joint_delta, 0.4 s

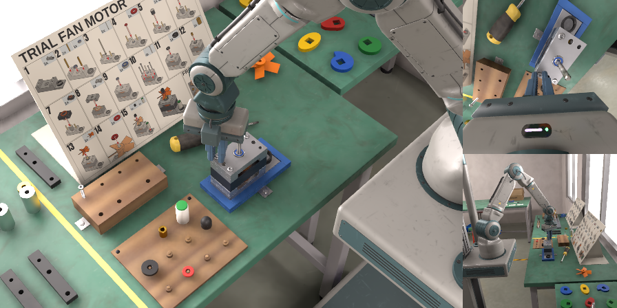R joints -52 34 -19 116 21 34 76, 421 271 112, -1 1 -100, -85 -52 0, 9. Torso joints 559. Base. Camera -168 802 1117, 44 -43 -78, -69 -72 0

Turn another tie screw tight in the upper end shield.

R393534361499629531935491 B500500500
